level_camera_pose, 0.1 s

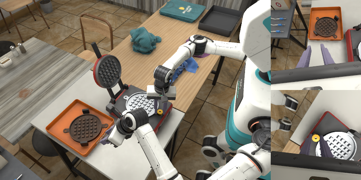R 87 873 644, 0 100 0, -100 0 9, 28. L -155 787 454, -53 82 22, 39 0 92, 37. Base. Camera 1770, -3 74 67, 100 4 0
R522718411500600500400500509028 L461697363447582522539500592037 B500500500

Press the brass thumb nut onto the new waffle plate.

R522718411500600500401500510038
